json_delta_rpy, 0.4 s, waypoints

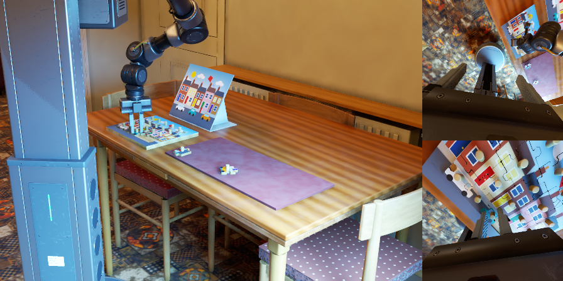R 389 -135 805, 0 0 -100, 34 -94 0, 22. L 316 28 1257, 0 0 -100, 0 -100 0, 110. Base. Camera -1392 -494 1420, 94 4 -34, 5 -100 1

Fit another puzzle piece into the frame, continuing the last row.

{"right": {"position": {"x": -3.7, "y": -3.3, "z": 22.9}, "rotation": {"roll": 0.0, "pitch": 0.0, "yaw": 1.3}}, "left": {"position": {"x": 0.0, "y": -0.1, "z": 0.2}}, "base": {"forward": 0.1, "left": -0.2, "turn_left": 0.0}}
